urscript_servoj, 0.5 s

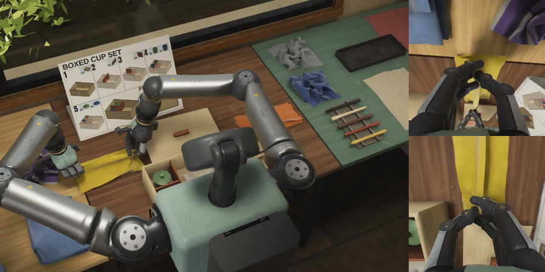R joints 95 10 -97 83 -70 11 161, 544 70 72, -2 26 -97, 100 7 0, 0, tips 0 -5 144, 23 -3 145, 0 11 150, -23 -3 145. L joints 113 52 -122 99 -65 20 -42, 543 289 73, 1 -21 -98, 100 1 0, 0, tips 0 5 145, 23 4 145, 0 -9 149, -23 -1 142. Torso joints 613. Base. Camera -525 382 1554, 55 -30 -78, -42 -91 5
servoj([1.6655, 0.1736, -1.6936, 1.4442, -1.2251, 0.1980, 2.8103]) # right
rq_move(255) # right
set_thumb([0.000, -0.005, 0.144]) # right
set_index([0.023, -0.003, 0.145]) # right
set_middle([0.000, 0.011, 0.150]) # right
set_ring([-0.023, -0.003, 0.145]) # right
servoj([1.9772, 0.9025, -2.1361, 1.7266, -1.1301, 0.3492, -0.7314]) # left
rq_move(255) # left
set_thumb([0.000, 0.005, 0.145]) # left
set_index([0.023, 0.004, 0.145]) # left
set_middle([0.000, -0.009, 0.149]) # left
set_ring([-0.023, -0.001, 0.142]) # left
set_torso([0.613])
set_base([0.000, 0.000, 0.0000])

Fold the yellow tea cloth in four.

servoj([1.6608, 0.1013, -1.7645, 1.2959, -1.2021, 0.2262, 2.7370]) # right
set_thumb([0.000, 0.002, 0.142]) # right
set_middle([0.000, -0.003, 0.145]) # right
servoj([1.9379, 0.8281, -2.1803, 1.6233, -1.0682, 0.3550, -0.7492]) # left
set_thumb([0.000, -0.003, 0.141]) # left
set_middle([0.000, 0.002, 0.145]) # left
set_ring([-0.023, 0.000, 0.142]) # left
set_base([0.000, 0.000, 0.0001])
